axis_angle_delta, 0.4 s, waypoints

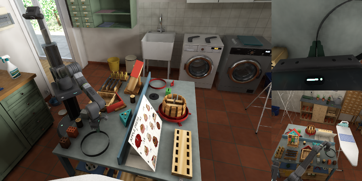R 794 64 42, 0 0 -100, 81 -58 0, 2. Base. Camera 1627 -90 979, -69 42 -59, 54 84 -4

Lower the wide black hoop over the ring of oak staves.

position: -2.9 -0.3 14.4; rotation: -0.01 -0.09 -1.00 5.0; gripper: 0.0
base: 0.0 0.0 0.0
